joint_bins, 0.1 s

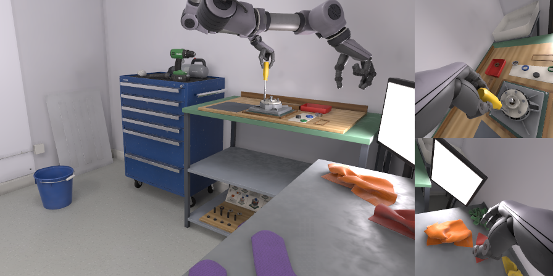R joints -21 28 114 11 -56 26, 380 -400 1120, 0 0 -100, 98 -18 0, 53, tips 15 13 124, 24 81 125, 5 81 126, -11 40 66, -27 38 59. L joints -20 37 107 22 -47 25, 398 447 1110, 2 -4 -100, -99 -15 -1, 21, tips 15 -25 124, 22 -61 125, 5 -61 124, -12 -43 55, -28 -40 51. Torso joints 795. Base. Camera -215 -1330 1243, 15 95 -29, 99 -15 1

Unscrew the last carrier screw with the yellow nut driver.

128 128 128 128 128 128 141 128 128 128 128 128 128 128 128 128 128 128 128 128 128 128 138 111 124 95 104 166 16 128 128 128 128 128 128 128 128 128 128 128 128 128 128 128 128 128 128 128
